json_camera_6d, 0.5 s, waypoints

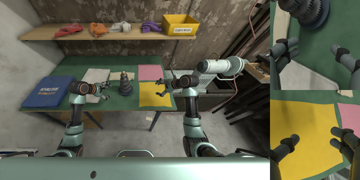R 169 -13 666, -45 13 88, 12 -97 21, 56, tips 0 -37 146, 12 36 147, -12 35 146. L -192 7 663, 36 8 93, 10 99 -12, 56, tips 0 37 146, 12 -36 146, -12 -36 146. Base. Head 0 52. Camera 1416, 0 -62 -78
{"right": {"position": [0.169, -0.013, 0.666], "rotation": [-0.885, -0.199, -0.422, 0.120, -0.971, 0.207], "gripper": 0.056, "thumb": [0.000, -0.037, 0.146], "index": [0.012, 0.036, 0.147], "middle": [-0.012, 0.035, 0.146]}, "left": {"position": [-0.192, 0.007, 0.663], "rotation": [0.929, -0.135, -0.344, 0.100, 0.988, -0.119], "gripper": 0.056, "thumb": [0.000, 0.037, 0.146], "index": [0.012, -0.036, 0.146], "middle": [-0.012, -0.036, 0.146]}, "base": [0.000, 0.000, 0.000], "head": [0.001, 0.900]}

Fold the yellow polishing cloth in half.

{"right": {"position": [0.169, -0.012, 0.666], "rotation": [-0.885, -0.199, -0.420, 0.119, -0.971, 0.209], "gripper": 0.056, "thumb": [0.000, -0.037, 0.146], "index": [0.012, 0.036, 0.147], "middle": [-0.012, 0.036, 0.146]}, "left": {"position": [-0.192, 0.007, 0.663], "rotation": [0.928, -0.136, -0.346, 0.100, 0.988, -0.121], "gripper": 0.056, "thumb": [0.000, 0.037, 0.146], "index": [0.012, -0.036, 0.146], "middle": [-0.012, -0.036, 0.146]}, "base": [-0.029, -0.084, -0.014], "head": [0.001, 0.900]}
